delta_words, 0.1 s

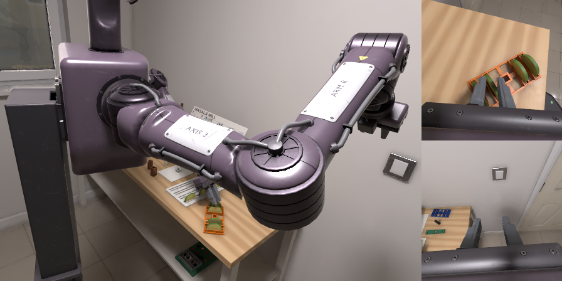R 425 193 602, 55 62 56, 71 0 -70, 37. L 91 656 892, 50 79 -37, -59 0 -81, 20. Base. Camera 721, 4 40 92, 99 -10 0

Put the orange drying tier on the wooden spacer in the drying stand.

R right 0 L right 1 near 7 cw 9 open 10 B500500500
